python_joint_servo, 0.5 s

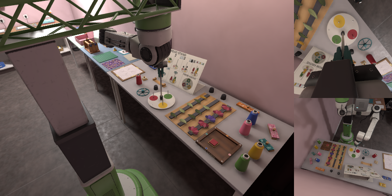R joints -105 91 109 118 -82 -73 113, 566 267 246, 0 0 -100, -80 61 0, 11. Torso joints 599. Base. Camera -71 -559 851, 41 68 -61, 82 -57 -8
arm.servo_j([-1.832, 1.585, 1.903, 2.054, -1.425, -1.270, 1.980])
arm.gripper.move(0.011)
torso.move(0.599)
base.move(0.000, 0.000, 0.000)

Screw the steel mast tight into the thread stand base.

arm.servo_j([-1.822, 1.615, 1.929, 2.055, -1.439, -1.232, 2.772])
arm.gripper.move(0.000)
